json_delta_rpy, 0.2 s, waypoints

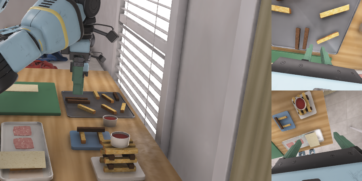R 434 -316 278, 0 0 -100, -1 -100 0, 110. L 481 285 77, 0 -1 -100, 1 -100 1, 27. Base. Camera 378 -1410 589, 18 94 -28, 98 -16 10

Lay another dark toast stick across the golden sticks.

{"right": {"position": {"x": 0.1, "y": -0.1, "z": 0.0}}, "left": {"position": {"x": -5.5, "y": 60.0, "z": -6.7}, "rotation": {"roll": 0.3, "pitch": 0.1, "yaw": 0.0}}, "base": {"forward": -0.1, "left": 0.0, "turn_left": 0.0}}
